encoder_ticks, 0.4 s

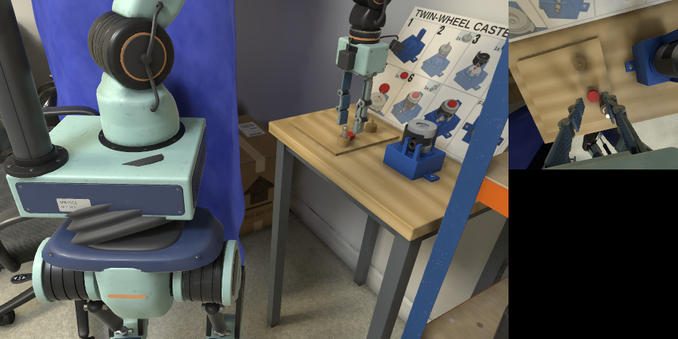R joints 53 30 -13 106 9 45 -10, 242 -427 877, 0 0 -100, -88 -48 0, 44. Torso joints 310. Base. Camera -595 -193 1250, 85 -1 -52, 0 -100 2
2656,2388,1902,3256,2152,2558,1934,44,310,0,0,2048

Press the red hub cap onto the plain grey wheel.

2661,2409,1907,3258,2159,2535,1928,44,310,0,0,2048
